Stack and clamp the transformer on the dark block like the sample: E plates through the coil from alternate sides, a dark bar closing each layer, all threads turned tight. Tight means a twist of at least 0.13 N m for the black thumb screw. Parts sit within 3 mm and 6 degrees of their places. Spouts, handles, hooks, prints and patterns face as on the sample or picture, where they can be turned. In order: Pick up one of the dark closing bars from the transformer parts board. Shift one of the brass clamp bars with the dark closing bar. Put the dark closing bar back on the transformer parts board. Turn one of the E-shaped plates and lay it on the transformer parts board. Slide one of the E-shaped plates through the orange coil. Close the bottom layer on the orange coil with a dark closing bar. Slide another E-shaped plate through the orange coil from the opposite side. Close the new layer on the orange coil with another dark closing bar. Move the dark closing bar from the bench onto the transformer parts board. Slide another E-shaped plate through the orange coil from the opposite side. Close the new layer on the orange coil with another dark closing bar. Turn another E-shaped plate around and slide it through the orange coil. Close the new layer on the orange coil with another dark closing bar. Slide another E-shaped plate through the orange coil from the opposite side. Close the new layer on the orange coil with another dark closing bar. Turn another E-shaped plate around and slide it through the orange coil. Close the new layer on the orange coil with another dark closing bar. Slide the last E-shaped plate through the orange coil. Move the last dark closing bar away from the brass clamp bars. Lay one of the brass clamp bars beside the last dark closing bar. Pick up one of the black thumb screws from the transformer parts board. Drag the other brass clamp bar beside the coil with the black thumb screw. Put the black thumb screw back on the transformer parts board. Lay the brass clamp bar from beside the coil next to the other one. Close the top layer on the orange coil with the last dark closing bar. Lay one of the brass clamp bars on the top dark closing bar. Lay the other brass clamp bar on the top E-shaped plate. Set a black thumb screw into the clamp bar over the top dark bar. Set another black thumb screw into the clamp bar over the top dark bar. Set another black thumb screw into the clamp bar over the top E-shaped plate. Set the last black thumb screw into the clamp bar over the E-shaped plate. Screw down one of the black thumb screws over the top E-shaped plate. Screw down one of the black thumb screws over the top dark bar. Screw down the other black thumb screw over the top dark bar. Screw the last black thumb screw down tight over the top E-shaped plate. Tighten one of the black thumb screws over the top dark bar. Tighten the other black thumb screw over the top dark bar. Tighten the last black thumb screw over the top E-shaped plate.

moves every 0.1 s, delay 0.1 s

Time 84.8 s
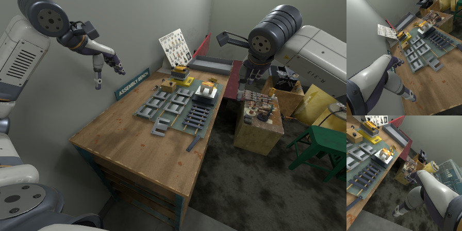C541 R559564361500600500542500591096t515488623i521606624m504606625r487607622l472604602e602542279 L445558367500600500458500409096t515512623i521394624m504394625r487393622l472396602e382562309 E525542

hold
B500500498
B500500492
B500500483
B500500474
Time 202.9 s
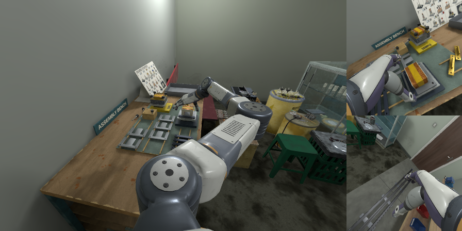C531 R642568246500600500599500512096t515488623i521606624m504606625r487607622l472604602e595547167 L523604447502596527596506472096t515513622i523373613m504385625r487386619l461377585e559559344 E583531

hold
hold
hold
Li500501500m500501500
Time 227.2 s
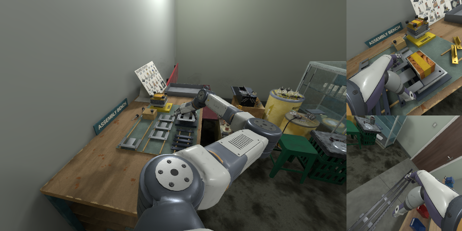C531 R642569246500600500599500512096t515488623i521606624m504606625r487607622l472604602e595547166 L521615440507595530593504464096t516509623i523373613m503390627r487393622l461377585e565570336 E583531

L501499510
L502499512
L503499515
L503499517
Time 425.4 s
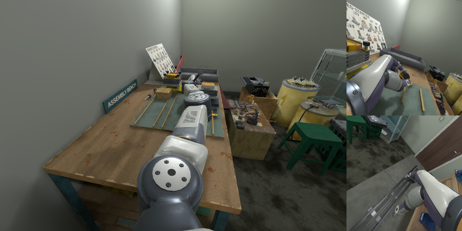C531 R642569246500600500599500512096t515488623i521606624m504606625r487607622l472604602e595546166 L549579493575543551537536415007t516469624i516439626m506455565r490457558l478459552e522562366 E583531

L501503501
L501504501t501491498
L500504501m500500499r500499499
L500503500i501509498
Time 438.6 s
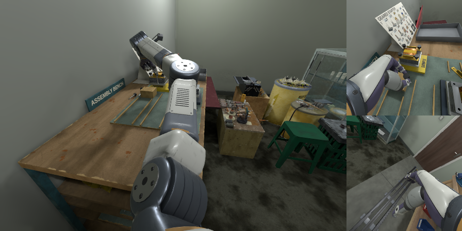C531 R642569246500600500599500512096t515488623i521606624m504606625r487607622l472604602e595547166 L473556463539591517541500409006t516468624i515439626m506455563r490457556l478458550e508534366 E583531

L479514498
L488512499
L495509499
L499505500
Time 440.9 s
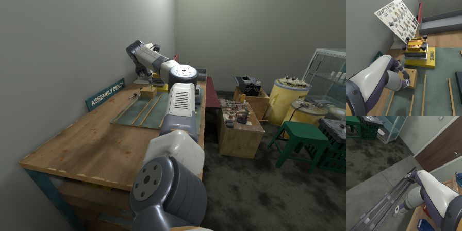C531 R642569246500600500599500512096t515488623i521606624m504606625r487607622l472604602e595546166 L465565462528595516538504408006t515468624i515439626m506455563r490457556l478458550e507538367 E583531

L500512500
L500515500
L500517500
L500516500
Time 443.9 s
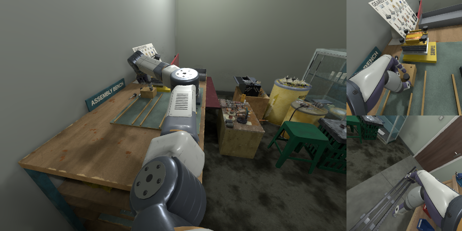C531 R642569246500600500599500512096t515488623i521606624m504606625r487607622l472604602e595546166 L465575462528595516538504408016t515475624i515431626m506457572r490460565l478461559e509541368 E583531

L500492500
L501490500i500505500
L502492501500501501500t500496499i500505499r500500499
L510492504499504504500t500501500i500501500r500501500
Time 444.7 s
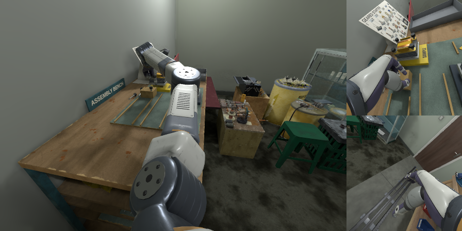C531 R642568246500600500599500512096t515488623i521606624m504606625r487607622l472604602e595546166 L475568465515599508523505403006t515468624i516439625m506457574r490460566l479460559e510539367 E583531

L558491517499522522500
L562495517500523523500
L564498514502523524500
L562503512505523524500
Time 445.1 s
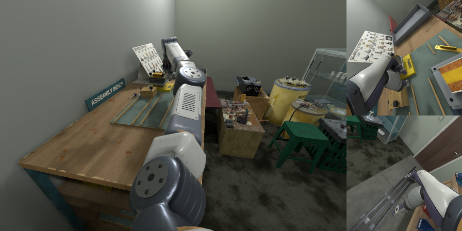C531 R642568246500600500599500512096t515488623i521606624m504606625r487607622l472604602e595546166 L499564471484598507489505401007t515469625i516438625m506457574r490460567l479460559e513539367 E583531

L562509512507524523500
L558517513509523522500
L551524514510522519500
L543527514510520517500
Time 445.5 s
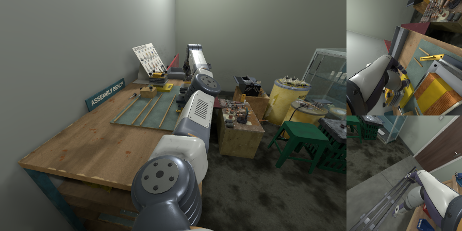C531 R642568246500600500599500512096t515488623i521606624m504606625r487607622l472604602e595546166 L523568477458587527455506411007t515469625i516438625m506457574r490460567l479460559e524545365 E583531

L535526513509517514500e514519496
L528525510508513510500
L518523506506508506500
L510520503503504503500
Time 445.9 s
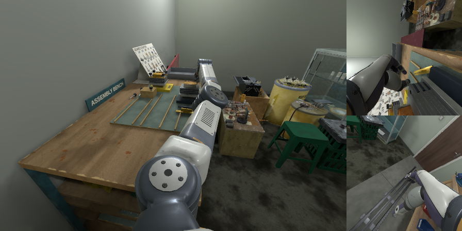C531 R642569246500600500599500512096t515488623i521606624m504606625r487607622l472604602e595546166 L536579483451573547435506424007t515469625i516438625m506457574r490460567l479460559e531555363 E583531

L503515501501502501500
L500509500
L499504499
hold
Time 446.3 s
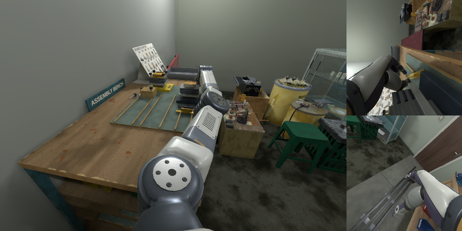C531 R642569246500600500599500512096t515488623i521606624m504606625r487607622l472604602e595546166 L538585483451572550433506426007t515469625i516438625m506457574r490460567l479460559e533560362 E583531

L500501500
hold
hold
hold
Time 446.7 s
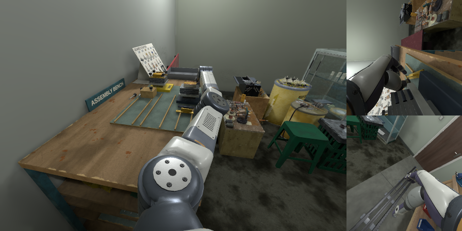C531 R642569246500600500599500512096t515488623i521606624m504606625r487607622l472604602e595546166 L538585483451572550433506426007t515469625i516438625m506457574r490460567l479460559e533560362 E583531

L500503500
L500506500
L500508500
L500507500
L500505500
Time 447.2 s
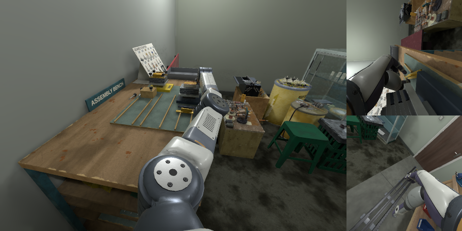C531 R642569246500600500599500512096t515488623i521606624m504606625r487607622l472604602e595546166 L537587483451572550433506426007t515469625i516438625m506457574r490460567l479460559e533561362 E583531

hold
hold
hold
Lt500494500i500504501
hold
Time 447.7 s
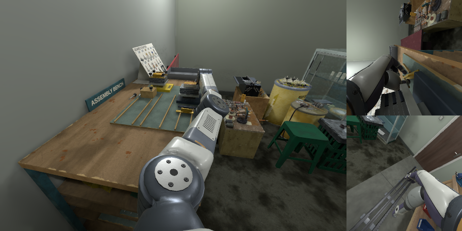C531 R642569246500600500599500512096t515488623i521606624m504606625r487607622l472604602e595546166 L537588483451572550433506426007t515469625i516438625m506457574r490460567l479460559e533562362 E583531

Lt500494500i500505500
Lt500495500i501507500
Lt500495500i501507500
Lt500499499i501507499
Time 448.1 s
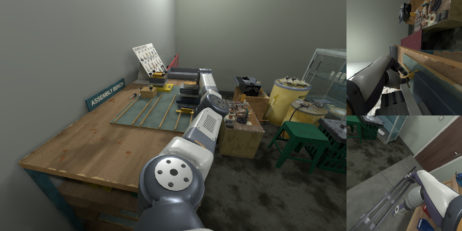C531 R642569246500600500599500512096t515488623i521606624m504606625r487607622l472604602e595546166 L537588483451572550433506426000t515462625i516443627m506457574r490460567l479460559e533562362 E583531

Lt501495498i501506497r500500499
Lt501489496i501510496m500500497r500500497l500500498
Lt502484495i502512495
Lt501486495m500500497r500500497l501500497
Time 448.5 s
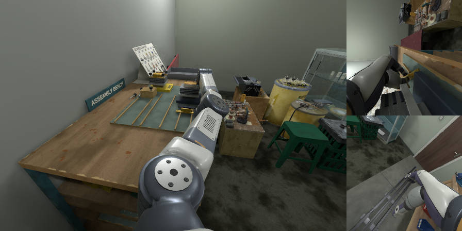C531 R642569246500600500599500512096t515488623i521606624m504606625r487607622l472604602e595546166 L537588483451572550433506426000t515461624i516446626m506457573r490460565l478460558e533562362 E583531

Lm500500497r500500497
Lt502482493i503518492m500500497r500500497l501499498
Lt502481492i503519491m500500497r500500497l500500498
L501498500i502520491m500500497r500500497l500500498
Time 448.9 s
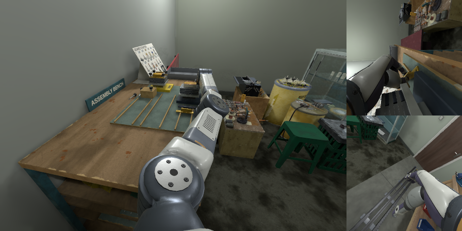C531 R642569246500600500599500512096t515488623i521606624m504606625r487607622l472604602e595546166 L537588483451572550433506426000t515459624i521447626m506457569r490460561l479460555e533562362 E583531

L501497500t503482493m500500497l500500498
L500494500t505483493m500500497r500499497l500499498
L499491500
L499487500t508483493m500499498l500499498
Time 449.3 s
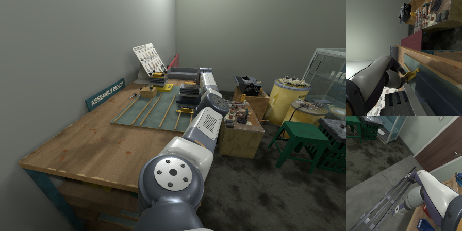C531 R642569246500600500599500512096t515488623i521606624m504606625r487607622l472604602e595546166 L538587483451572550433506426000t512458623i516446625m506456565r490460558l479459553e533561362 E583531

L500484500i503519492m500499498r499499499
L500482499
L499482499
L499486499i500520490r500499499
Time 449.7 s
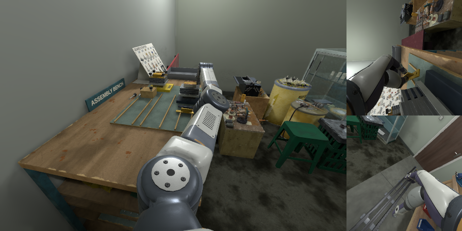C531 R642569246500600500599500512096t515488623i521606624m504606625r487607622l472604602e595546166 L537580483451572550433506426000t514458623i521447626m506455563r490459557l478459551e533558363 E583531

hold
Lt507483493r500498499
Lt509482493i503518492l500499500
hold
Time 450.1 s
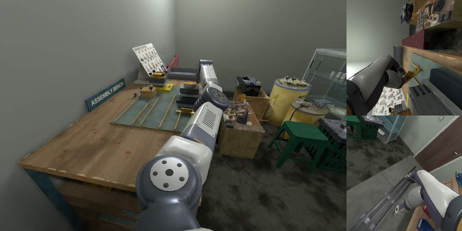C531 R642569246500600500599500512096t515488623i521606624m504606625r487607622l472604602e595546166 L537578483451572550433506426000t513459623i516447625m506455563r490457556l478459551e532556363 E583531

L500493499500499500500t509483494i503517493
L499482498t508484494i503515494
L497470495500498500500
L496459489500496500500t506485495i502515494
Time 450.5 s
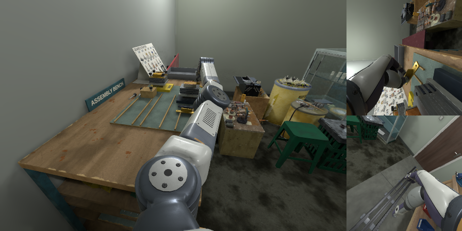C531 R642569246500600500599500512096t515488623i521606624m504606625r487607622l472604602e595546166 L537573482451572549434506425000t516459624i517446626m506455563r490457556l478458551e532554363 E583531

L494453481500494500500t505486495e520481488
L492452472500493500500
L490461462500492500500i503514494
L488475453500492501500
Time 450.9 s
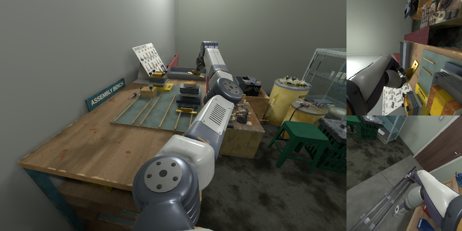C531 R642568246500600500599500512096t515488623i521606624m504606625r487607622l472604602e595546166 L534554473447572545441506420000t516460624i516446626m506455563r490457556l478458551e540547358 E583531

L486490448500492501500
L485498445500492500500e540517467
L484501444499492500500t504487495e535514466
L484501444499492501500
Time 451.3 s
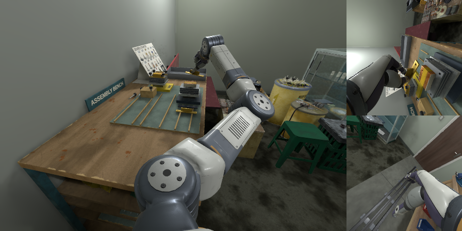C531 R642568246500600500599500512096t515488623i521606624m504606625r487607622l472604602e595546166 L528549451443572540450507414000t517460624i518446626m506455563r490457556l478458551e557552345 E583531

L484501444499492501500t503487495
L484501445499492501500
L484502445499492501500
L484503444499492500500
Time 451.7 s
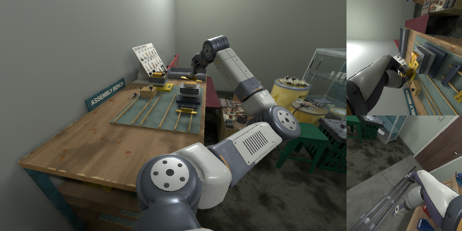C531 R642568246500600500599500512096t515488623i521606624m504606625r487607622l472604602e595546166 L521550428439572533459507409000t517460624i518446626m506455563r490457556l478458551e568558332 E583531

L485511448499492500500
L487524454499492501500
L489537463499493501500e508532473
L493544474499493501500e505535473
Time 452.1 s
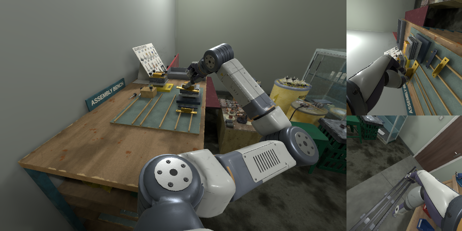C531 R642568246500600500599500512096t515488623i521606624m504606625r487607622l472604602e595546166 L515556407435572526469507405000t517460624i518446626m506455563r490457556l478458551e574566321 E583531

L495543483499493500500
L496537489499495500500
L497528493500496500500
L499519495
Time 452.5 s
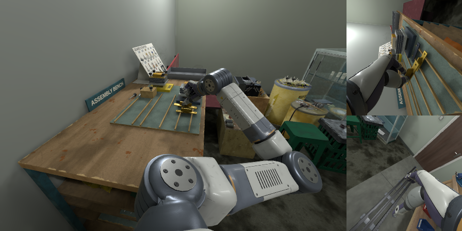C531 R642569246500600500599500512096t515488623i521606624m504606625r487607622l472604602e595546166 L512573400434572521476506403000t517460624i518446626m506455563r490457556l478458551e575580311 E583531

L500510498
L500505499
L500502500
L500501500
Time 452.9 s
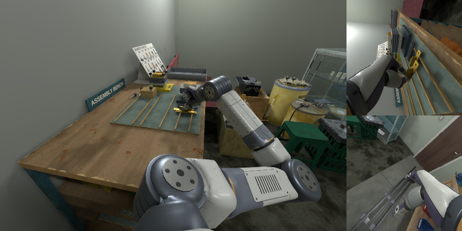C531 R642569246500600500599500512096t515488623i521606624m504606625r487607622l472604602e595546166 L512578399433572520478506403000t517460624i518446626m506455563r490457556l478458551e575584308 E583531

hold
hold
hold
L500507499499502498500
L500514499498504497500
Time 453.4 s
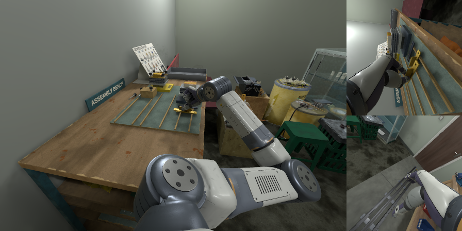C531 R642569246500600500599500512096t515488623i521606624m504606625r487607622l472604602e595546166 L512578399434572520478506403000t517460624i518446626m506455563r490457556l478458551e575585308 E583531

L500515499498505497500
L500513499498504497500
L500509499
L500506500
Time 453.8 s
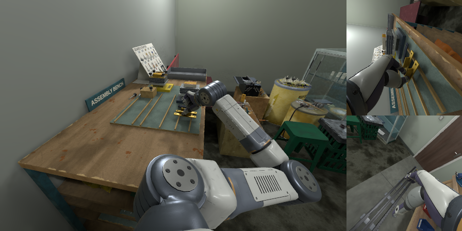C531 R642569246500600500599500512096t515488623i521606624m504606625r487607622l472604602e595546166 L512584398438576521472504404000t517460624i518446626m506455563r490457556l478458551e575585308 E583531

L500504500
L500503500
hold
hold
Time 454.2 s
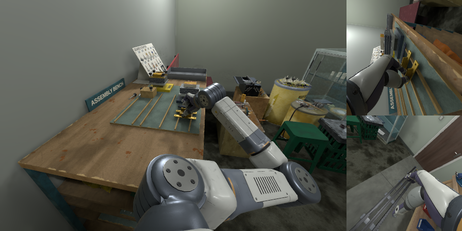C531 R642569246500600500599500512096t515488623i521606624m504606625r487607622l472604602e595546166 L512586398438576522472504404000t517460624i518446626m506455563r490457556l478458551e574586307 E583531

hold
Lt502493498i500507498
Lt501500500i500501500
Lt500502500i500498500
Lt500504500i500496500
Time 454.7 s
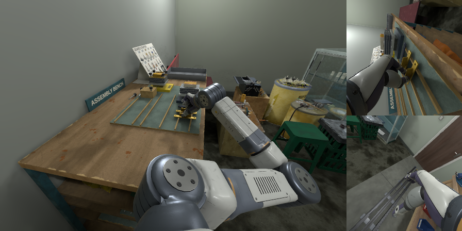C531 R642569246500600500599500512096t515488623i521606624m504606625r487607622l472604602e595546166 L512586398438576521472504404000t517461624i518445626m506455563r490457556l478458551e574586307 E583531

Lt499507499i499493499m500501503r500501502l500501501
Lt498507500i498493499m500500506r500500504l501502505
Li498496499m500502507r500501504l500501503
Li499499500m500500507r500503504l501502505
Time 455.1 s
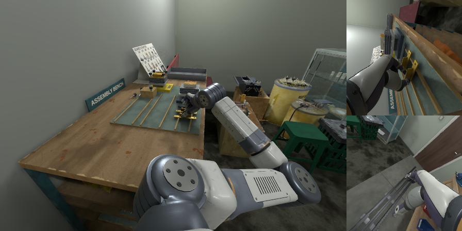C531 R642569246500600500599500512096t515488623i521606624m504606625r487607622l472604602e595546166 L512586399438576521472504404006t516468624i517438625m506456567r490457559l478459554e574586307 E583531

Lm500500505r500503504l501501504
Lm500500502r500501504
Lm500500502r500499503l500500502
Li499500500r500500502l500500502
